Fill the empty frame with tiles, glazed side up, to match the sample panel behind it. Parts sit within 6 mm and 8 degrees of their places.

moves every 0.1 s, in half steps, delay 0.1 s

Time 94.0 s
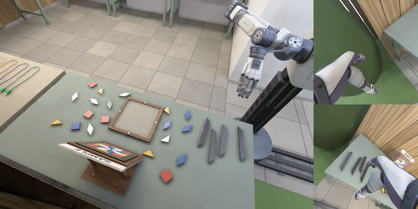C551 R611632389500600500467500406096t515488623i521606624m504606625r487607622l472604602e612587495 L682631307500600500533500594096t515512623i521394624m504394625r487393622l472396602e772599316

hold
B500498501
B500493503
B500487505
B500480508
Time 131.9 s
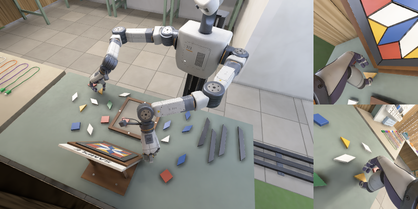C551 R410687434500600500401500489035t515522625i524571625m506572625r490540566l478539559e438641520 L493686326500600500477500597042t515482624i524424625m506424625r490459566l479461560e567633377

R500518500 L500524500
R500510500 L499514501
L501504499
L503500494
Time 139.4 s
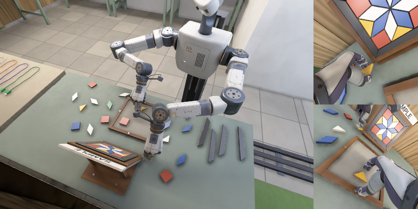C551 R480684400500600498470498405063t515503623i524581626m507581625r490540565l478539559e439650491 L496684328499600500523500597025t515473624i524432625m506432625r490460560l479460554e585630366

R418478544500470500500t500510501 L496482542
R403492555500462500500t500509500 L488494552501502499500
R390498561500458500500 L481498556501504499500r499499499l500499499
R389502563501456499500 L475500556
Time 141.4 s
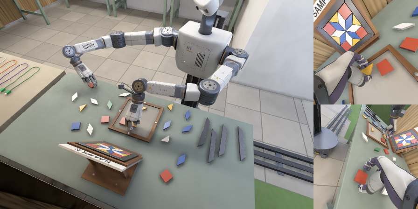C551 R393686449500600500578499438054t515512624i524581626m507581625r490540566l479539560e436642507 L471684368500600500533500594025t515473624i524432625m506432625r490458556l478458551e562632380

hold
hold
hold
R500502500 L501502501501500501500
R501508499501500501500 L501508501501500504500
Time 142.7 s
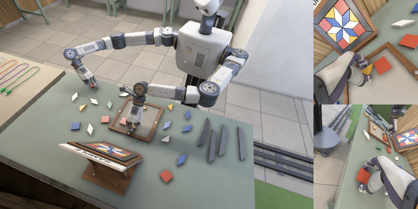C551 R393690449499600500579501438054t515512624i524581626m507581625r490540566l479539560e437643507 L471689368498600501533500594025t515473624i524432625m506432625r490458556l478458551e563636379

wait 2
Rt500504500i500495500m500495500 Lt501494499i500503499m500503499
Lt499500500i500501500m500501500
Rt500504500i500495500m500495500 Lt500502500i500498500m500498500
Rt500504500i500494500m500495500 Lt500504500i500496500m500496500
Rt500504500m500495500 Lt500511500i500489500m500489500r500501502l500501501
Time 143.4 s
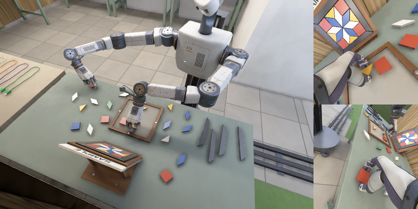C551 R393690449499600500579501438046t515516624i524578626m507576625r490540566l479539560e437643507 L471689368498600501533500594028t515474625i524431626m506431625r490458556l478458551e563636379

Rt500504500i500494500m500495500 Lt500516500i500488500m500487500l500502504
Rt500499500i500497500m499500500 Lt500515499i500492500r500501506l500501503
Rt500504499i499497499m500498499 Lt500507499m500493500r500501504l501501506
Rt501509499i499496499m500496499r500500498l500500498 Lt500499500m500496500
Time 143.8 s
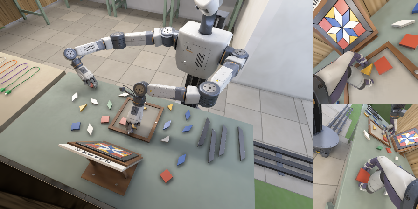C551 R393690449500600500579501438042t515517625i524574626m506574626r490540566l479539560e437643507 L471689368498600501533500594054t515488624i524419626m506419625r490459559l478460554e563636379

Rt501513498i499494499m500494498r500500497l501500497 Lm500497500r500500502l501501504
R500490500 L500496500r500500502
R500472500t501512498i499493499r500500497l501501497 L499488499r500500502
R506456495500502500500m500494499r500500497 L503476494r500500502
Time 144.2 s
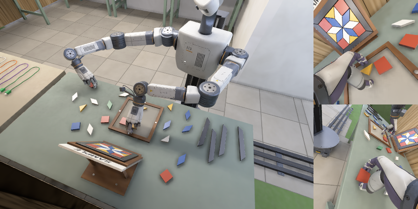C551 R393690449499600501579501438040t515518624i524573626m506573625r490540563l479539557e437643507 L471689369498600501533500594055t515488624i524419626m506416625r490460563l479461559e563635379

R517454489500508500500l500500498 L512464489500502500500m500503500r500500502
R533460477500516500500t500512498r500500497l500500498 L528462474500506500500m500504500
R554470464500526500500 L542468458500510500500
R577482450500536500500r500501497l500501498 L557480438500512500500e568488456
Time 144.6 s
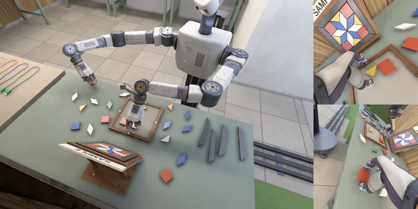C551 R396682447499600501575501434040t515518624i524573626m506573625r490540560l479539554e436641511 L473682366498600501535500594054t515488624i524419626m506417625r490460566l479461559e566633377

R594492440499546499500 L570492426500516500500e584488452
R604498433497550500500 L576500418501520499500
R608500432497552500500i500494499r500501499l500501499e508490544 L577502415501520499500
R607498430499552499500e505486526 L571500412500522500500
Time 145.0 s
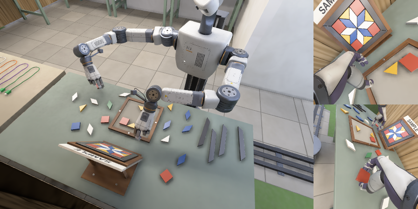C551 R414679435499600501553502415040t515518624i524573626m506573625r490541557l479540552e438640523 L487680352499600501545500589053t515488624i524419626m506419625r490460566l479461559e582631368

R607500430499552499500 L571500409499522499500
R607500430497550500500r499501499l500501499 L568500406499522499500
R607500430497550500500 L563500406500524500500
R607502430499552499500 L560504403500526500500e551508490
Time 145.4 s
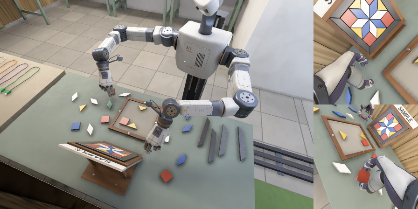C551 R436679421499600501519501402040t515518624i524573626m507573626r490542557l478541552e438639524 L501680333500600501558500581053t515488624i524419626m506419625r490460566l479461559e599632362

R609504429499552499500 L556508399500528500500e538506494
R600508434497548500500 L546516403499526501500
R585516445497542500500 L535524415499524501500
R564518457499534499500 L523526434497520500500
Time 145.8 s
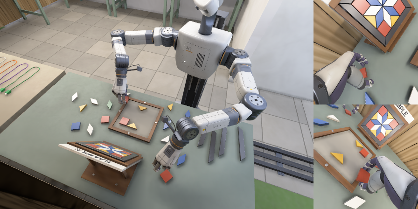C551 R457680407500600501484501401040t515518624i524573626m507573626r490543556l478542551e437643510 L512681313500600501572499569053t515488624i524419626m506419625r490460566l479461559e607634361

R543518473500522500500 L514524457499514499500
R523510487500512500500 L506516478499508499500
R510504496 L502508490
hold
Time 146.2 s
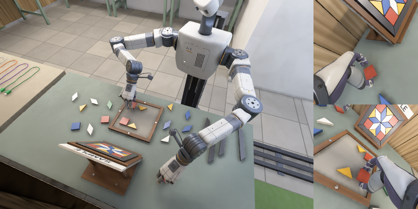C551 R467684400500600500467500406040t515518624i524573626m507573626r490543556l478542551e437646498 L516686303500600501579499561053t515488624i524419626m506419625r490460566l479461559e605638361

R500500500 L500500500
hold
hold
hold
R500504500t502512498 L500504500
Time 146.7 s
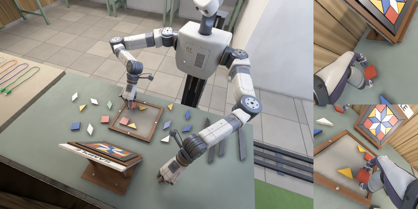C551 R468684400500600500467500406040t515518624i524573626m507573626r490543556l478542551e437646497 L516687302500600500580500561053t515488624i524419626m506419625r490460566l479461559e604638361

R500510500501502499500 L499508501500502503500
R500518500 L499520501
R500524500 L500526500
R500520500 L500524500
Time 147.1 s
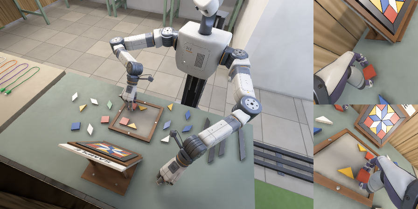C551 R468686400501600501466501406040t515518624i524573626m507573626r490543556l478542551e437647497 L516689303499600500580501560053t515488624i524419626m506419625r490460566l479461559e605640361

R500512500 L499512499
R500504500 L500508500
Lt500499500
hold
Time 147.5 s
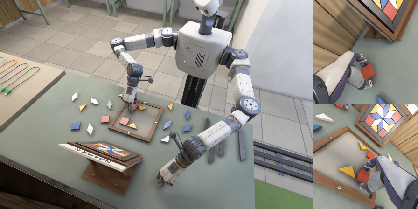C551 R468688400501600501466501406040t515518624i524573626m507573625r490543556l478542551e438648497 L516691303499600500580501560054t515488624i524419626m506419625r490460566l479461559e604641362

hold
Lt500499500
hold
R499502499
Lt501498500
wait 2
Rt500506499i500497499m500497499 L500502500t500494500i500505500m500505500
Rt500501500i500499500m500499500 L500498500t500495500
Rt500498500i500502500m500502500 Lt500495500i500505500m500505500
R499502499t500496500i500505500m500505500 L499498499t500496500i500506500m500504500
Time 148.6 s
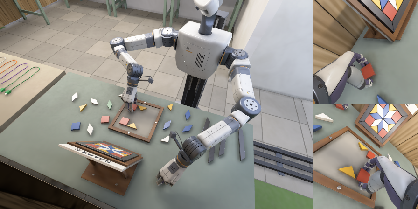C551 R468689400500600500466501406041t515517624i524573625m507573625r490543556l478542551e438648497 L516691303499600500580500560046t515484624i524423626m506423625r490460566l479461559e604641362

Rt500494500i500509500m500509500r500499502l500499501 Lt500496500i500506500m500504500
Ri499509500m500509500r501497503l501498505 Lt500501500i500503500m500505500
Rt500499500i499507500m500508500r500498506l500499503 Lt500498500m500501500
R501500499i499504500r500499504l501498505 Lt501493499i499503499m500501499r500500499l500500499
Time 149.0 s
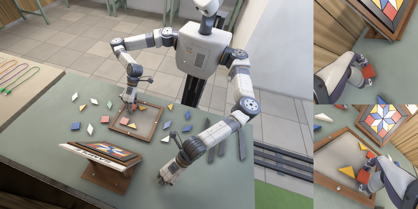C551 R467689400500600500466501406053t515512624i524580625m507580625r490541558l478541553e438648497 L516690303499600500580501560041t515483625i524427626m506426625r490460566l479461559e604641362

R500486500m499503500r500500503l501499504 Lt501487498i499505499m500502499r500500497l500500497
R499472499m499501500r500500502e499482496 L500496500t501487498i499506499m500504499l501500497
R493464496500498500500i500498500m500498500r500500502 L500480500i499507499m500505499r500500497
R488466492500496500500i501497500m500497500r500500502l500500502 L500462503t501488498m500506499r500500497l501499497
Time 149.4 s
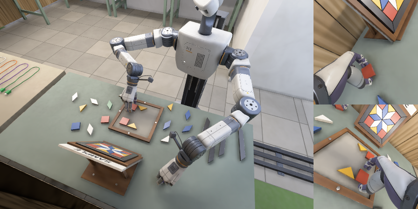C551 R467686400500600501466501406057t515513624i523584625m506585625r490540563l479539558e437647497 L516690302499600500580501560040t515481624i524427626m506426625r490460563l479461557e604641362

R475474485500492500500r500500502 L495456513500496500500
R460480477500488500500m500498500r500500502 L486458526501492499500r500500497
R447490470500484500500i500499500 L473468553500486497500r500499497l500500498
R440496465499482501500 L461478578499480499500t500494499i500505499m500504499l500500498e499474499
